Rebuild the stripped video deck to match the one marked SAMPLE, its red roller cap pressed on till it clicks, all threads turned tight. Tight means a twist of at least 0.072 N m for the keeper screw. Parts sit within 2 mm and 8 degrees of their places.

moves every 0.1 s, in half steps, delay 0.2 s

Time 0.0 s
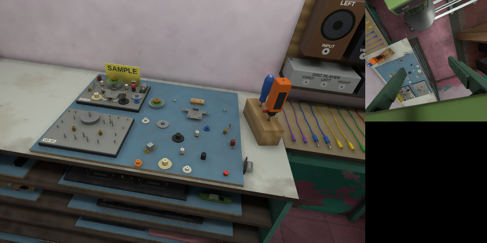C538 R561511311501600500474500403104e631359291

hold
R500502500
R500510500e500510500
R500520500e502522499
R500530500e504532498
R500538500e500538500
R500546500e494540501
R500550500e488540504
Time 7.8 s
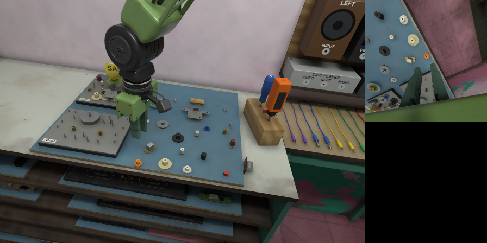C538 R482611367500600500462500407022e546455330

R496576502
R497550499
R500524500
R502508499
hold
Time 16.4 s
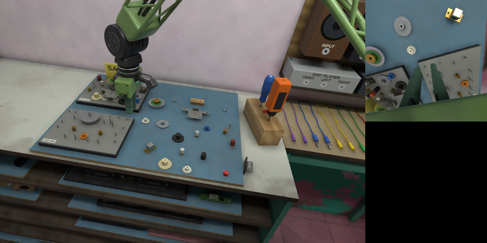C538 R469622411499600500483500402022e535479358

R521540514
R505522502
R500506500
R500498500
hold
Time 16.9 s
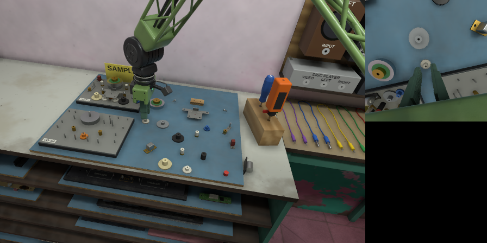C538 R480631417500600499486499401022e538483366

R500502500
R500506500
R499514503
R499522503
R500524500
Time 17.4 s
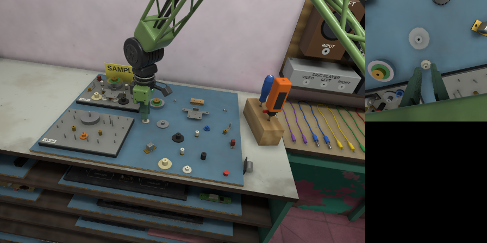C538 R480632417500600499486499401022e538483366

R502520499
R500514500
R500508500
hold
hold
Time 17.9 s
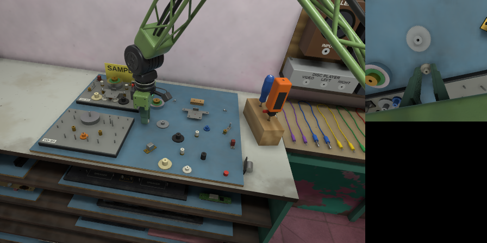C538 R480638418500600499486499401022e536486368

hold
R500500500502500499478
hold
hold
hold
hold
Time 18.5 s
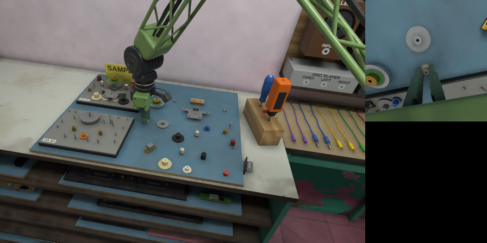C538 R480638418500600500486500401011e536486368

hold
R498488501
R497468499
R483450489500494500500
R455444472500486500500
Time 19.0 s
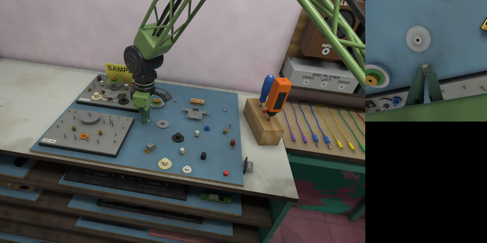C538 R479637418500600500486500401010e536486367

R432454457500480500500
R420468448500476500500
R412484445498474501500
R409496444498472501500
R412500445500472500500
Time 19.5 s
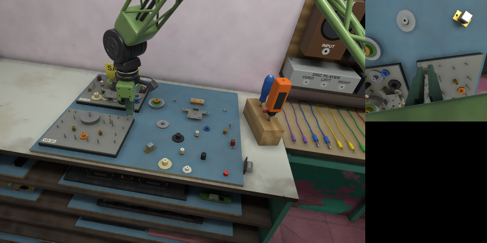C538 R466624409500600500500500400010e533481357

R411500443500474500500
R411502443501474502500
R412504445501474502500
R429508456500478500500
R456522473498486501500
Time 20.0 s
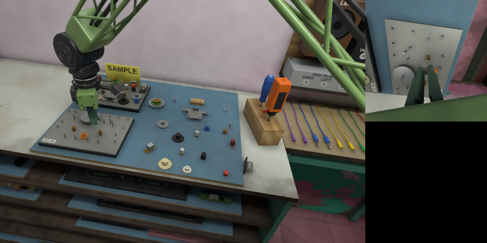C538 R441624393500600500526500404010e519488347

R480520488
R494510497
hold
R500500500
hold
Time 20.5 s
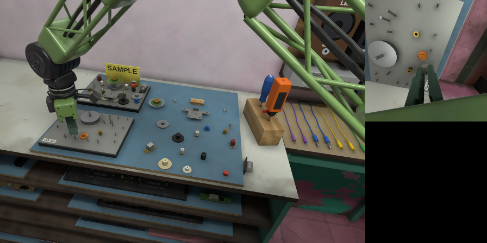C538 R430627386500600500537500407010e512495343

R500502500
R500506500
R500510500
R502510499
R502512499502498499500
R500518500
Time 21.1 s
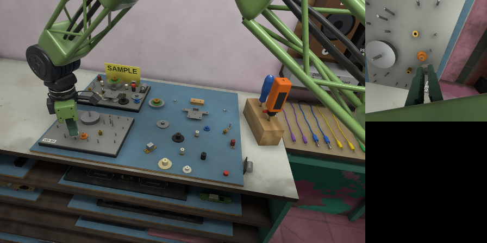C538 R430629386500600500537500407010e512495343

R500522500500500500500
R500520500
R500512500
R500506500
hold
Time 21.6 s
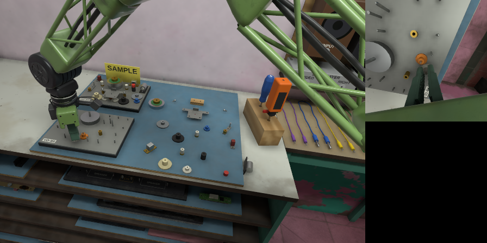C538 R430633386500600500537500407010e510498343

hold
R500502500500500500512
hold
hold
hold
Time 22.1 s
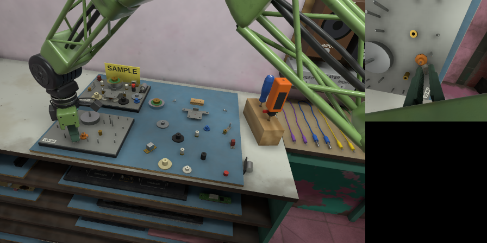C538 R430634386500600500537500407018e510498344

R500498500
R500480500
R506460499500502500500
R532452492500506500500
R561456483500510500500
R584472478500514500500
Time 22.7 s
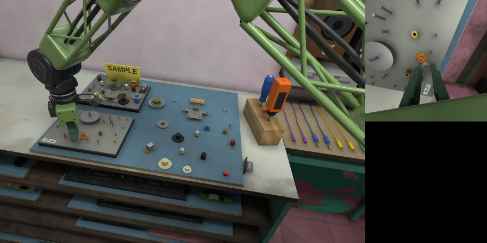C538 R430629386500600500537500407022e512495343

R594490477499516498500
R598500475499518498500
R599498472500518500500
R599498472500516500500
R600500474499516498500
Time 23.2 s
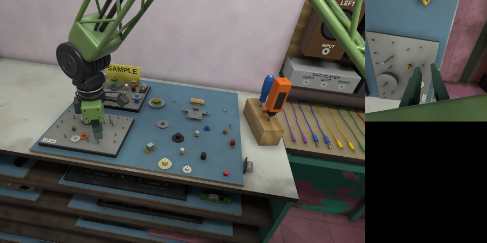C538 R450623381500600500526500403022e524478340

R600500476499518498500
R600498474499518498500
R599500472499518498500
R598500475499516498500
R598502475499516498500
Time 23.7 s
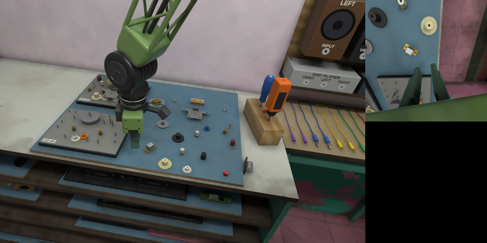C538 R481623373499600500507501400022e537465338

R598504475499518498500
R593516475499516498500
R584526478500514500500
R555534484500510500500
R528532494
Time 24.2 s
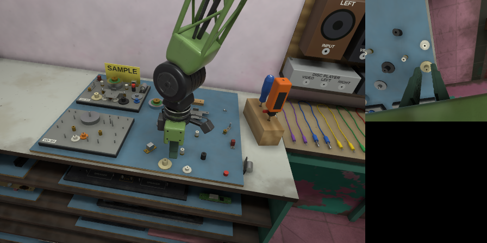C538 R508625366500600500491500400022e548456338

R510522497499502498500
hold
hold
hold
R499508503
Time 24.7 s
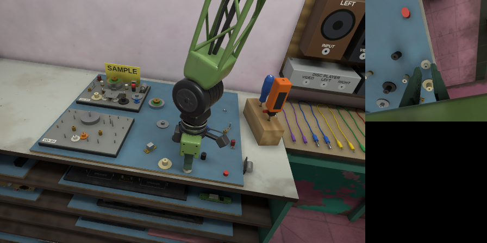C538 R516631364500600500486500401022e547459342

R499516503
R498522501
R500522500
R500520500
R500514500
